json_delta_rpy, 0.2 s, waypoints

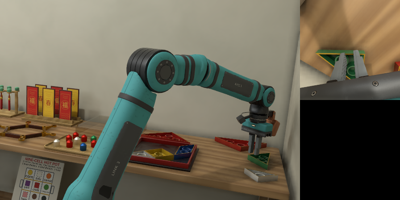R 815 -267 51, 0 0 -100, 34 94 0, 17. Camera -536 -620 468, 83 53 -18, 54 -84 7

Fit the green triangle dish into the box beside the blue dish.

{"arm": {"position": {"x": 17.9, "y": -22.0, "z": -4.9}, "rotation": {"roll": 0.1, "pitch": 0.1, "yaw": 0.8}}}
